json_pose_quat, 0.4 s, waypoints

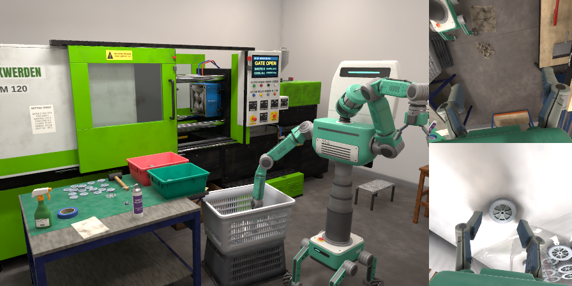R 270 -549 318, 6 -10 -99, 84 54 0, 62. L 372 538 1225, 0 0 -100, 0 100 0, 116. Base. Camera 1837 1152 1548, -56 -79 -23, -82 58 0
{"right": {"position": [0.270, -0.549, 0.318], "rotation": [0.051, 0.481, 0.875, -0.030], "gripper": 0.062}, "left": {"position": [0.372, 0.538, 1.225], "rotation": [0.000, 0.000, -1.000, 0.000], "gripper": 0.116}, "base": [0.000, 0.000, 0.000]}

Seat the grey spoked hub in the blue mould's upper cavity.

{"right": {"position": [0.274, -0.577, 0.468], "rotation": [-0.023, 0.413, 0.910, 0.005]}}
